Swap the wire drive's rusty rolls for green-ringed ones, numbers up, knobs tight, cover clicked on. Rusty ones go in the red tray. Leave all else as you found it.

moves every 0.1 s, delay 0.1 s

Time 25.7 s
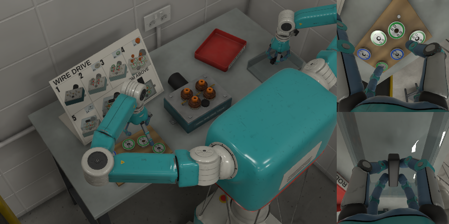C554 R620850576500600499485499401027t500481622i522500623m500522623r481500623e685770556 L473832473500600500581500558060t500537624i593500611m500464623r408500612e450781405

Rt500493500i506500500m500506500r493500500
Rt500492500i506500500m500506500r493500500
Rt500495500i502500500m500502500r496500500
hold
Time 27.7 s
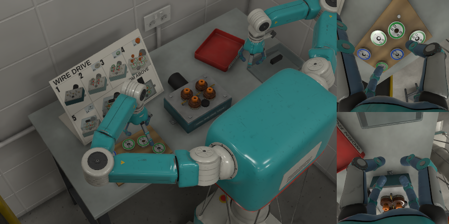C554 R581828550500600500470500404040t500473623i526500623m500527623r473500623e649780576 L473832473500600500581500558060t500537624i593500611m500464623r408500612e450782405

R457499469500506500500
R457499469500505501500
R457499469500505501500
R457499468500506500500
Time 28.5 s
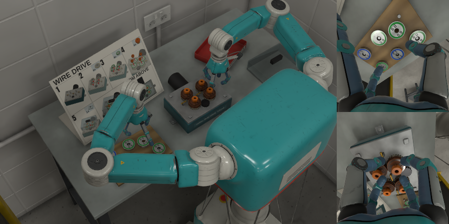C554 R546828525500600500455500411040t500473623i526500623m500527623r473500623e601782571 L473832473500600500581500558060t500537624i593500611m500464623r408500612e450781405

R490507492500504501500
R496505497
hold
hold
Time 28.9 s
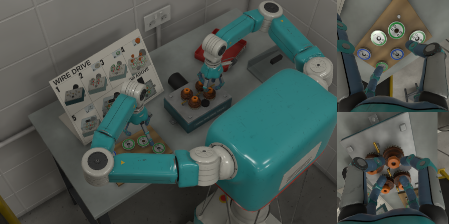C554 R543831523500600500452500412040t500473623i526500623m500527623r473500623e598784570 L473832473500600500581500558060t500537624i593500611m500464623r408500612e450781405

hold
R501505499
R501512498
R501516498
R501514499
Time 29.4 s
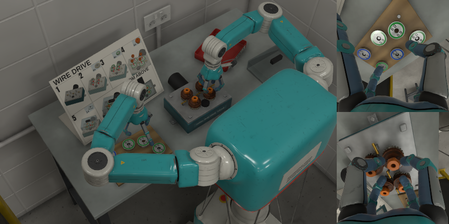C554 R543834523500600500452500412040t500473623i526500623m500527623r473500623e598786570 L473832473500600500581500558060t500537624i593500611m500464623r408500612e450781405

R501508499
R501502499
R500499500500500500500
hold
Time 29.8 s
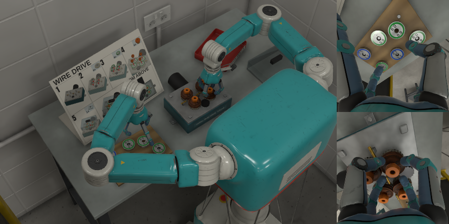C554 R543838523499600500452500412040t500473623i526500623m500527623r473500623e598788570 L473832473500600500581500558060t500537624i593500611m500464623r408500612e450781405

Rt500505500i495500500m500496500r503500500
R501499499500499500500i494500500m500495500r504500500
R501500499500497500500t500505500i494500500
R501500499500488500500t500505500i494500499m500495500r504500500
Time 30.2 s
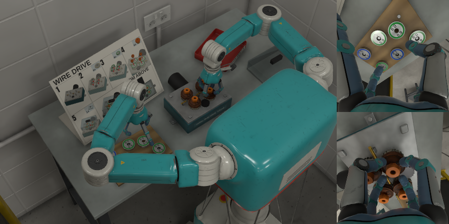C554 R543838523500600500453500412032t500478623i522500624m500523623r476500623e598788570 L473832473500600500581500558060t500537624i593500611m500464623r408500612e450781405

R500499499500477500500t500505500i494500499m500495500r504500500
R500499499500462500500t500505500i494500500m500495500r504500500
R500498500500449500500t500500499i499500500m500495500r504500500
R500498500500443500500i500500499m500495500r504500500
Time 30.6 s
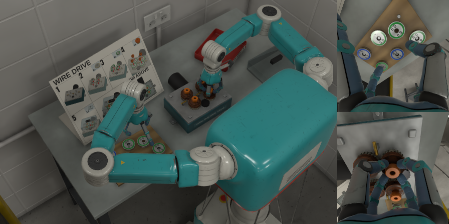C554 R543838523500600500495500400024t500481624i518500624m500519623r480500623e598788570 L473832473500600500581500558060t500537624i593500611m500464623r408500612e450781405

R500499499500442501500t500500499m500500499r505500500
R501499499500441501500t500506498i491500496m500493496r505500497
R501498500500441500500t500514494i479500490m500482490r515500492
R501498500501441500500t500516492i475500487m500478488r518500489
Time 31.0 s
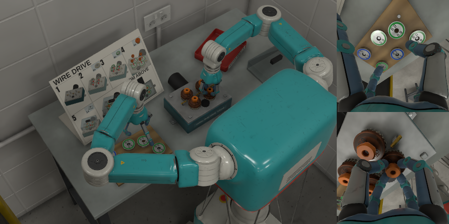C554 R543838523500600499572500430023t500481623i519500623m500518623r482500623e598789570 L473832473500600500581500558060t500537624i593500611m500464623r408500612e450781405

R500498500501441501500t500515493i477500488m500479489
R500498499500441501500r518500490
R500498499500442500500
R500498499500442500500t500515492i477500487m500478488r519500489e499496499
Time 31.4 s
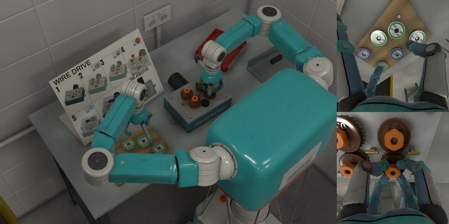C554 R543838523500600500600500510021t500483623i517500623m500517623r483500622e598789570 L473832473500600500581500558060t500537624i593500611m500464623r408500612e450781405

R500498499500442500500
R500498499500441500500t500517491i474500485m501475485r522500487
R500498499500441500500t500519490i472500483m501473483r524500485
R500498499500441500500t500519489i471500482m501472482r525500484
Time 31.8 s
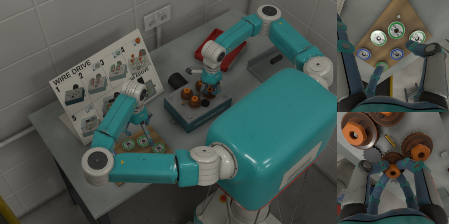C554 R543838523500600500558500582021t500483623i517500623m500517623r483500622e598788570 L473832473500600500581500558060t500537624i593500611m500464623r408500612e450781405

R500498499500441500500m501472482
R500498499500441500500m501472482
R500498499500442500500
R500498499500442500500
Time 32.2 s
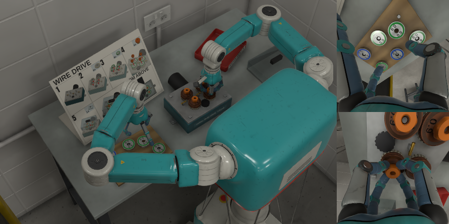C554 R543838523500600500475500597020t500483623i517500623m500517623r483500622e598788570 L473832473500600500581500558060t500537624i593500611m500464623r408500612e450781405

R500498499500442500500
R500498499500442500500
R501498499500441500500
R501498499500441500500
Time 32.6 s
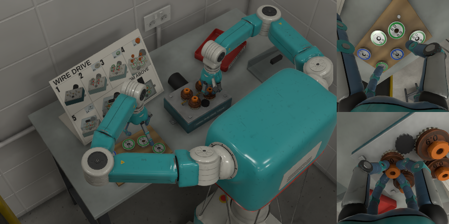C554 R543838523500600500411500545020t500483623i517500623m500517623r483500622e598788570 L473832473500600500581500558060t500537624i593500611m500464623r408500612e450781405

R501498499500441500500
R501498499500441500500
R501498499500445500500
R501498499500465500500
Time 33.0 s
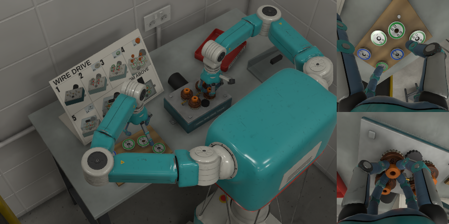C554 R543838523500600500408500461020t500483623i517500623m500517623r483500622e598788570 L473832473500600500581500558060t500537624i593500611m500464623r408500612e450781405

hold
hold
hold
hold
hold
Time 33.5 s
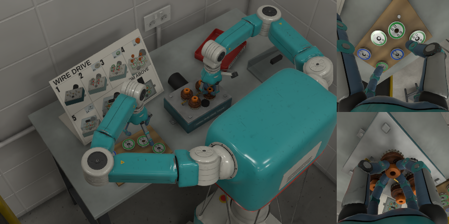C554 R543838523500600500417500444020t500483623i517500623m500517623r483500622e598789570 L473832473500600500581500558060t500537624i593500611m500464623r408500612e450781405

R501497499
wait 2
Rt500510495i484500493m501485493r514500493
R501497499500503500500t500501500i499500500m500499500r501500500
R501497499500512500500t500499500i501500500m500501500r499500500
R501498499500523500500t500498500i502500500m500502500r498500500
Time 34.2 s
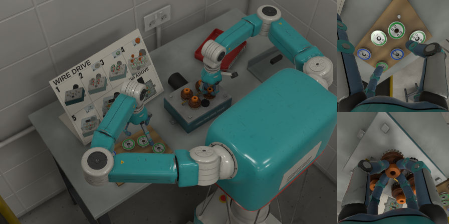C554 R543838523500600500413500450024t500481623i519500624m500518624r481500623e598788570 L473832473500600500581500558060t500537624i593500611m500464623r408500612e450781405

R501498499501539500500t500497499i503500499m500503499r497500499
R501499499501552500500t500495499i506500499m500505499r495500499
R500499499500558500500t500496500m500505500r495500500
R500499499500558500500
